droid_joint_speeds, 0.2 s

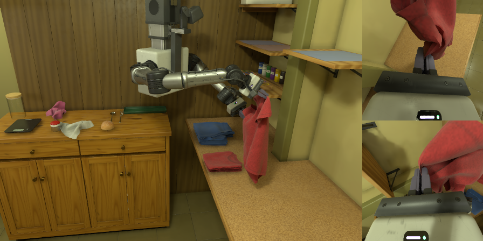R joints 98 33 -89 74 101 -39 -99, 731 -118 540, 59 61 -53, -34 -40 -85, 3. L joints 55 15 -63 104 3 -77 31, 611 -15 369, 89 -18 -43, -37 -83 -42, 3. Torso joints 642. Base. Camera 1181 -1232 891, -59 71 -39, 76 65 2

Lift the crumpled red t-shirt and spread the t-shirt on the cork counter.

[-0.02, 0.09, -0.07, -0.03, 0.21, 0.08, -0.21, 0.98, 0.23, -0.17, -0.10, 0.01, 0.08, -0.67, -0.24, 0.95, -0.008, 0.000, 0.000, 0.00]
